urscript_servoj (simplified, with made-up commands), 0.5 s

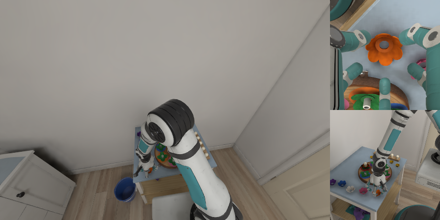R joints -39 31 127 -7 20 48, 390 253 53, 6 -1 -100, 100 -5 6, 69, tips 0 -42 147, 40 -13 147, 25 35 146, -25 35 146, -40 -13 147. Torso joints 676. Base. Camera 26 178 873, 77 -10 -63, -13 -99 0
servoj([-0.6769, 0.5415, 2.2157, -0.1204, 0.3422, 0.8351])
rq_move(144)
set_thumb([0.000, -0.042, 0.147])
set_index([0.040, -0.013, 0.147])
set_middle([0.025, 0.035, 0.146])
set_ring([-0.025, 0.035, 0.146])
set_little([-0.040, -0.013, 0.147])
set_torso([0.676])
set_base([0.000, 0.000, 0.0000])

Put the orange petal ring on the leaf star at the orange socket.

servoj([-0.6777, 0.6117, 2.1985, -0.1415, 0.2878, 0.8586])
rq_move(143)
set_middle([0.025, 0.035, 0.147])
set_ring([-0.025, 0.035, 0.147])
set_base([0.000, 0.000, -0.0001])
